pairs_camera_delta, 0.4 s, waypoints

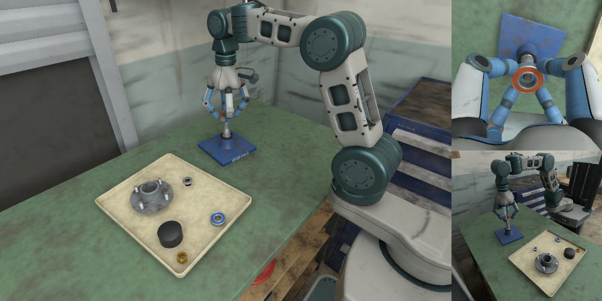R 3 -121 801, 2 80 60, -99 10 -10, 44, tips 0 -30 157, 32 0 157, 0 33 157, -31 0 157. Base. Camera 525, -2 -80 -60

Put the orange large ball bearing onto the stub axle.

position x=+1 y=+41 z=+31 grip=-15 thumb thumb_x=+0 thumb_y=+20 thumb_z=-9 index index_x=-32 index_y=+1 index_z=-17 middle middle_x=+0 middle_y=-33 middle_z=-17 ring ring_x=+31 ring_y=+1 ring_z=-16 | base forward=+0 left=+0 turn_left=+0.0
